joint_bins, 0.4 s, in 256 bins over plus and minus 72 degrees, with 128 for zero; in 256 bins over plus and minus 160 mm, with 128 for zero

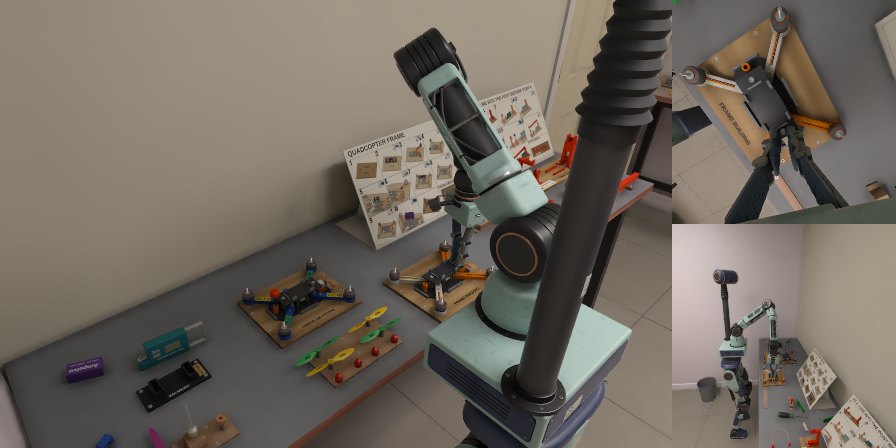R joints 1 48 -46 121 60 38 15, 343 -259 65, 0 0 -100, 97 -26 0, 12. Torso joints 429. Base. Camera -277 664 833, 66 -54 -53, -64 -77 -1

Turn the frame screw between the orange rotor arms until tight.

132 125 134 127 121 124 92 14 128 128 128 128
